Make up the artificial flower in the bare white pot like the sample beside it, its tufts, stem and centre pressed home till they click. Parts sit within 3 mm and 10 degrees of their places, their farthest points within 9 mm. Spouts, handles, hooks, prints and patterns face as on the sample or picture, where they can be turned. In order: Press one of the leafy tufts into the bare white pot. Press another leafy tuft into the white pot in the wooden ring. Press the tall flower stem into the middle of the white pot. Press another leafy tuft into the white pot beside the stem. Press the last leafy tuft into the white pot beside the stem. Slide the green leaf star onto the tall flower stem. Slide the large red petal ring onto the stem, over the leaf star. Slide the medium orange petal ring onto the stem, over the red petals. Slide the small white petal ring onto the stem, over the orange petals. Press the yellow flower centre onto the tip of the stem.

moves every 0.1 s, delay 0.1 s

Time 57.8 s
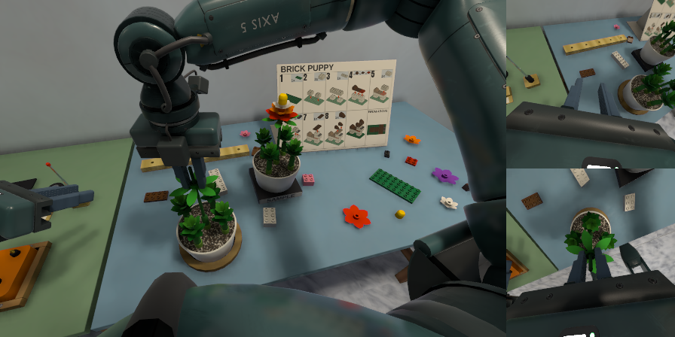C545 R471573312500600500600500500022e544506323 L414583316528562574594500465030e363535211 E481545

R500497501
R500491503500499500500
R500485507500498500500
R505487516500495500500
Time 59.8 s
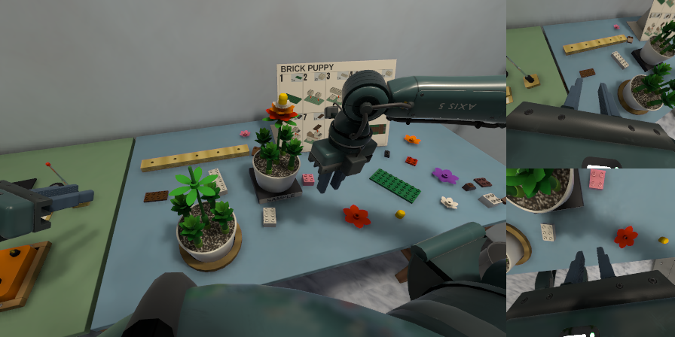C545 R541596327499600500595501532025e609532301 L414583316528562574594500465030e363535211 E481545

R541532504500497499500
R540532505500497499500
R538531504500497500500
R530526502500497500500
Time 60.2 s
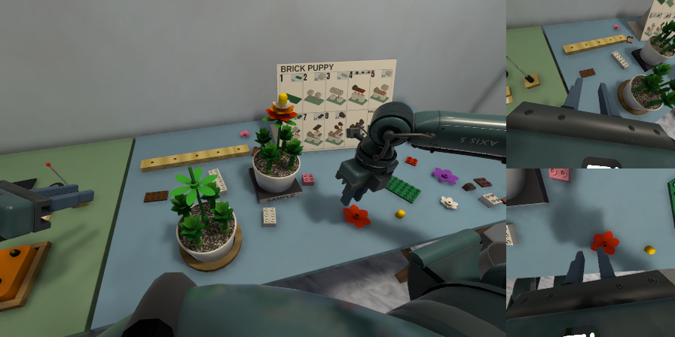C545 R559610328500600500593500537025e618540288 L414583316528562574594500465030e363535211 E481545

R521518501
R511509502501499499500
R504503501
R500500500500500500500
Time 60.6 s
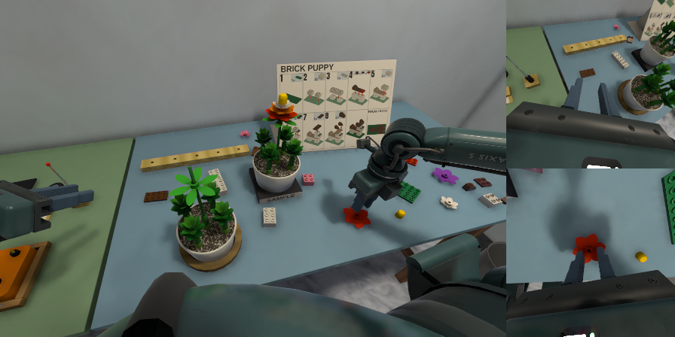C545 R566617329500600500592500539025e621543281 L414583316528562574594500465030e363535211 E481545

hold
hold
R499507497
R497515495500501500500
